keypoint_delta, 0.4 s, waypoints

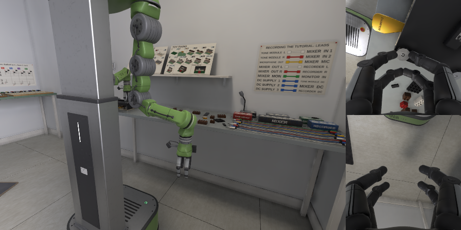R 64 447 686, 0 100 0, 23 0 97, 60, tips 18 -38 147, 18 38 147, -18 38 147, -18 -38 147. L -393 242 1438, 7 100 0, 5 -1 100, 19, tips 19 16 145, 18 -18 146, -18 -5 141, -18 5 141. Base. Camera 1107, 1 24 97, 100 -2 0

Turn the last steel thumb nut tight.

R500500501499500493501501502t500500500i500500500m500500500r500500500 L498499499502499482499499512t500476487i500539477m500523485r500476485 B500500500
